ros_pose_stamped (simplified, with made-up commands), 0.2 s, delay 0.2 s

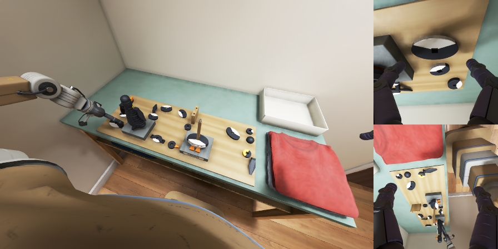R 322 -317 1102, 5 26 -97, -98 18 0, 126, tips 0 -74 146, 0 74 147. L 370 560 839, 39 -5 -92, 11 99 0, 104, tips 0 60 146, 0 -60 147. Base. Head 20 52. Camera 91 27 1356, 58 21 -79, 34 -94 0
right_pose: {position: {x: 0.3221, y: -0.3172, z: 1.1016}, orientation: {x: -0.637, y: 0.760, z: 0.085, w: 0.101}}
right_gripper: {position: 0.1261}
right_thumb: {thumb_x: 0.0000, thumb_y: -0.0744, thumb_z: 0.1461}
right_index: {index_x: 0.0000, index_y: 0.0736, index_z: 0.1467}
left_pose: {position: {x: 0.3697, y: 0.5596, z: 0.8386}, orientation: {x: 0.055, y: 0.978, z: -0.012, w: 0.199}}
left_gripper: {position: 0.1037}
left_thumb: {thumb_x: 0.0000, thumb_y: 0.0603, thumb_z: 0.1460}
left_index: {index_x: 0.0000, index_y: -0.0601, index_z: 0.1466}
base: {forward: 0.0000, left: 0.0000, turn_left: 0.000}
head: {pan: 0.351, tilt: 0.907}

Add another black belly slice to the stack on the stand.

right_pose: {position: {x: 0.3220, y: -0.3172, z: 1.1016}, orientation: {x: -0.636, y: 0.760, z: 0.085, w: 0.101}}
left_pose: {position: {x: 0.3673, y: 0.5609, z: 0.8239}, orientation: {x: 0.055, y: 0.978, z: -0.012, w: 0.199}}
left_gripper: {position: 0.1040}
left_thumb: {thumb_x: 0.0000, thumb_y: 0.0604, thumb_z: 0.1460}
left_index: {index_x: 0.0000, index_y: -0.0603, index_z: 0.1466}
base: {forward: 0.0001, left: 0.0000, turn_left: 0.000}
head: {pan: 0.348, tilt: 0.907}
